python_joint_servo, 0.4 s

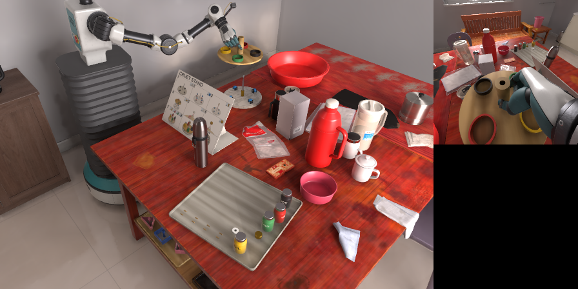R joints 64 14 54 -40 -94 110, 635 -508 369, 52 -30 -80, -50 -87 0, 13, tips 15 27 124, 15 66 125, 7 44 63, -10 43 56, -22 42 51. Torso joints 341. Base. Camera -428 -1886 1124, 42 64 -64, 83 -55 0
arm.servo_j([1.125, 0.247, 0.946, -0.697, -1.643, 1.917])
arm.gripper.move(0.013)
arm.move_thumb(0.015, 0.027, 0.124)
arm.move_index(0.015, 0.066, 0.125)
arm.move_middle(0.007, 0.044, 0.063)
arm.move_ring(-0.010, 0.043, 0.056)
arm.move_little(-0.022, 0.042, 0.051)
torso.move(0.341)
base.move(0.000, 0.000, 0.000)

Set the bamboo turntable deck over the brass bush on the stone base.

arm.servo_j([1.124, 0.248, 0.953, -0.697, -1.646, 1.914])
arm.gripper.move(0.000)
arm.move_thumb(0.016, 0.051, 0.115)
arm.move_index(0.019, 0.040, 0.116)
arm.move_middle(0.007, 0.045, 0.062)
arm.move_little(-0.021, 0.041, 0.052)
base.move(0.050, 0.022, 0.000)
